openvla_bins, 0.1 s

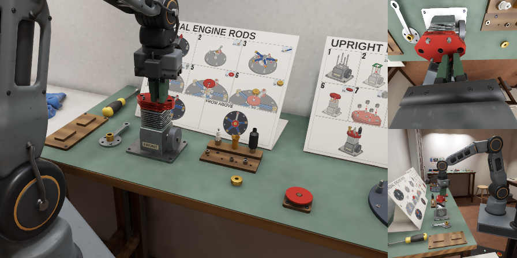R -79 -79 824, -2 88 47, 98 12 -18, 9. Base. Camera 488, 2 -88 -48

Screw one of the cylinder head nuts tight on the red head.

128 129 128 128 128 128 65 128 128 128
